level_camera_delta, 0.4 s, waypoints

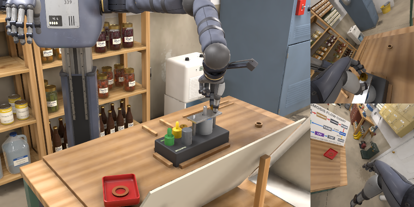R -340 221 990, 0 100 0, 4 0 -100, 96, tips 15 -12 123, 21 106 124, 4 106 125, -13 107 122, -28 104 102. L 194 465 1053, 0 100 0, -10 0 -100, 28, tips 15 -25 124, 24 -68 126, 6 -68 125, -10 -40 66, -21 -39 59. Base. Camera 1445, 0 40 92, 100 0 0

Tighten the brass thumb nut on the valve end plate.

R500500500t500500500 L500499500500510500477t500494500i500508500m500505500r500500500l500500500 B500500500
